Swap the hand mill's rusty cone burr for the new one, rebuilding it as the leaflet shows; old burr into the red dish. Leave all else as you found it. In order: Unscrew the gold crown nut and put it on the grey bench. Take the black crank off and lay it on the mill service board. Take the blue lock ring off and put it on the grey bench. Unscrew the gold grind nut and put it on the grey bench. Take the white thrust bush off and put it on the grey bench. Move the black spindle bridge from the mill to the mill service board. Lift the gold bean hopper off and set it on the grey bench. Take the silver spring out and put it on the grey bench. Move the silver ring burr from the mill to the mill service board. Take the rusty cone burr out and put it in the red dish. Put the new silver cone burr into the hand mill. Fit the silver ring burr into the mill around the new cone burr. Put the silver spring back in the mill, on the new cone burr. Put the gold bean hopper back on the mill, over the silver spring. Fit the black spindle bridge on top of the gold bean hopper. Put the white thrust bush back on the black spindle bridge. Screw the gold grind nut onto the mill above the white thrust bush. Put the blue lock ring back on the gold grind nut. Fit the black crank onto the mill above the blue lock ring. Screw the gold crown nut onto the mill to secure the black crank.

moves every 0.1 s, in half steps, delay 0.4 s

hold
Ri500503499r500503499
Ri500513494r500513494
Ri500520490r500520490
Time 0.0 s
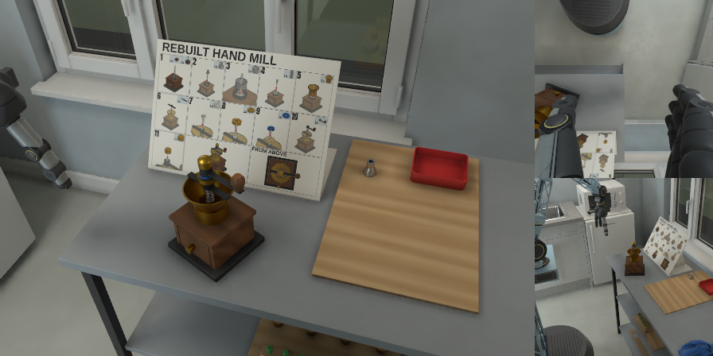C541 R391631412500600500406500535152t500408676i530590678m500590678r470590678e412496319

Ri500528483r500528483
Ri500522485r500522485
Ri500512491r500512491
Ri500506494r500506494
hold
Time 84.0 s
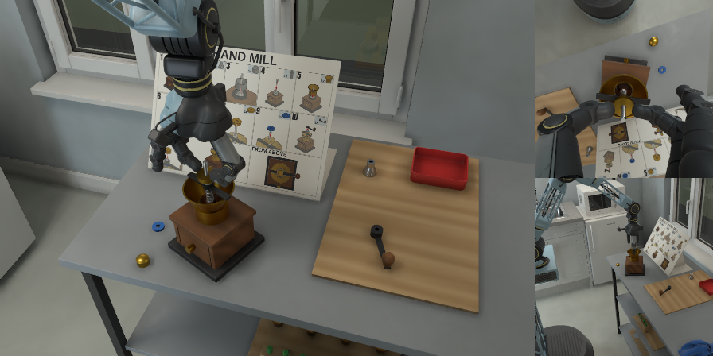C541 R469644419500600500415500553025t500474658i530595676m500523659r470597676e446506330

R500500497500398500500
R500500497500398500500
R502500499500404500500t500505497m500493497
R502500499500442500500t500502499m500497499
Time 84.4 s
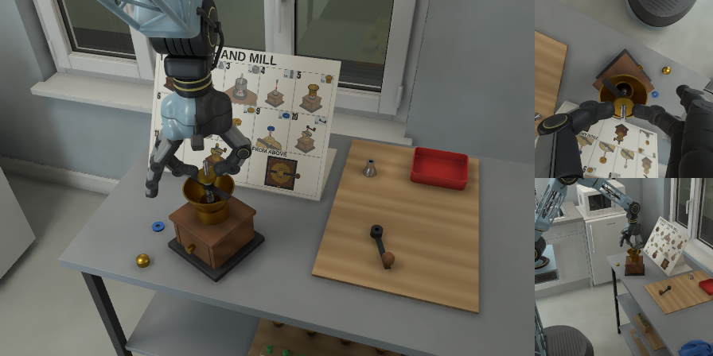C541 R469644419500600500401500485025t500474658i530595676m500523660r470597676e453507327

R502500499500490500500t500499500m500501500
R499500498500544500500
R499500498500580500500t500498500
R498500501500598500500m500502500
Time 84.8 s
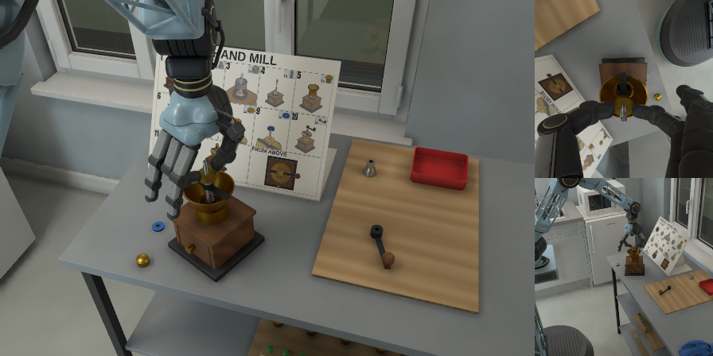C541 R469644419500600500433500426025t500474658i530595676m500523659r470597676e460508325

R498500501500600500500t500499500
R500500500500600500500t500499500
R500500500500600500500i500514493m500501500r500514492
R498498501500600500500i500517491r500517490
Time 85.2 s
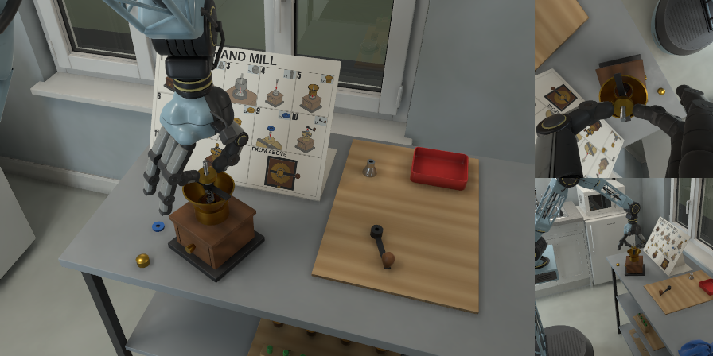C541 R469644419500600500412500453028t500472658i530595676m500524660r470597676e458508325

R500500503500600500500t500501500i500517490r500516490
R501500502500600500500i500516489r500514490
R500500500500600500500i500514490r500512491
R500500500500600500500i500510492r500509493
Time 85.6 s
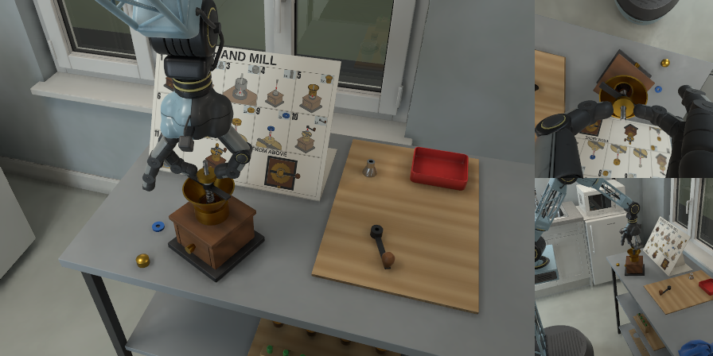C541 R469644419500600500402500521030t500472658i530601673m500525660r470603673e451506328

R500500500500600500500
R500500500500600500500i500502498r500502498
R500498500500600500500i500504496
R501498502500600500500r500501499
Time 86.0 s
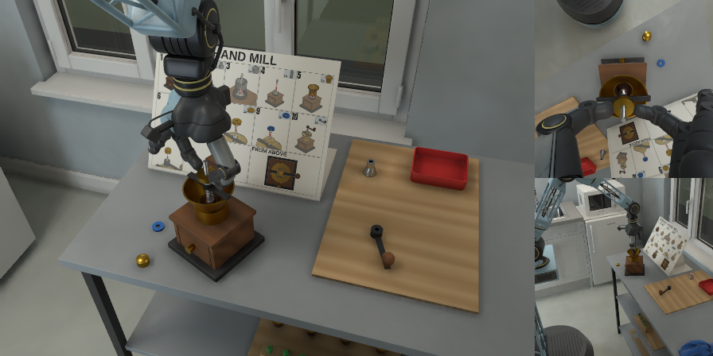C541 R469644419500600500439500579030t500472658i530622660m500525660r470621660e444505330

R501500502500600500500e463500515
R500502500500600500500i500503497
R500500500500600500500
R500500500500600500500
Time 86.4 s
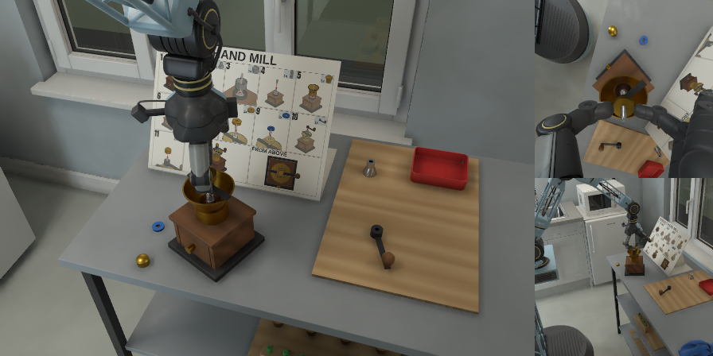C541 R469644419500600500505500600030t500472658i530622660m500525660r470624658e438505332

R502500499500600500500
R502500499500600500500i500503497
R502500499500600500500
R500500500500600500500
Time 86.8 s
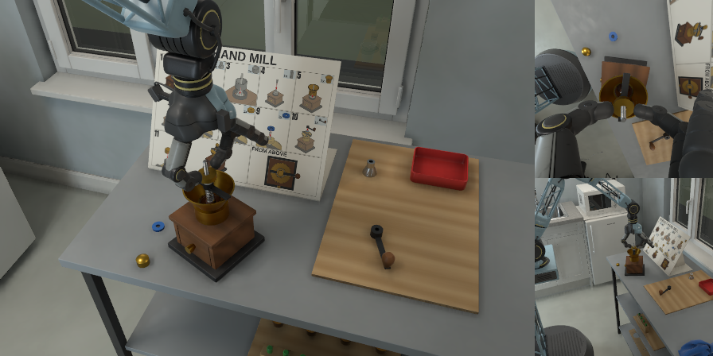C541 R469644420500600500568500573030t500472658i530621660m500525660r470624657e431505335

R499502498500600500500i500503497
R499500498500598500500
R502500499500598500500i500503497
R502500499500600500500i500503497
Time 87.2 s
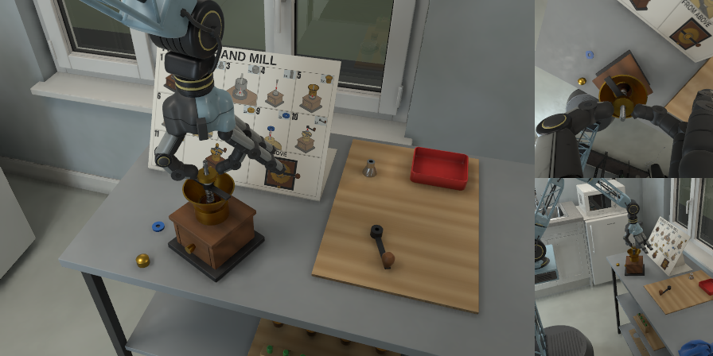C541 R470644419500600500599500511030t500472658i530620661m500525660r470624657e425506338

R500500500500600500500i500506494
R499500498500600500500
R499500498500600500500t500504500m500497501
R499500498500600500500t500501500m500495501
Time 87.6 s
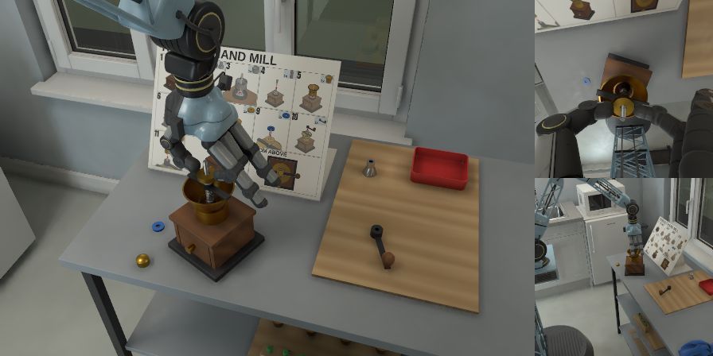C541 R470644419500600500583500445030t500472658i530618663m500525660r470624657e418507340

R500500500500582500500m500495500
R500502500500546500500m500499499
Rt500503499i500505496m500497498r500498501
Rt500504498i500502498m500496498r500495504
